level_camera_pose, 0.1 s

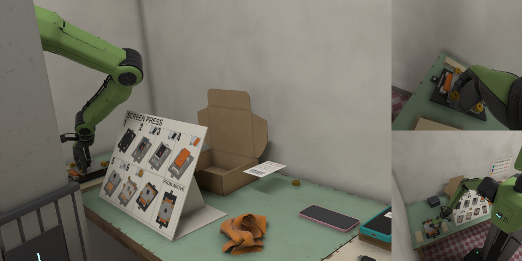R -466 478 1404, -1 100 5, -48 -5 87, 21, tips 15 28 125, 24 64 125, 6 65 125, -10 41 65. Base. Camera 528, -3 26 97, 99 10 0
R383619601499600505452495587021t500500500i500500500m500500500r500500500 B500500500

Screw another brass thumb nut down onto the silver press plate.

R383619601500600501498499600002t502520494i499491497m499491497r500500497
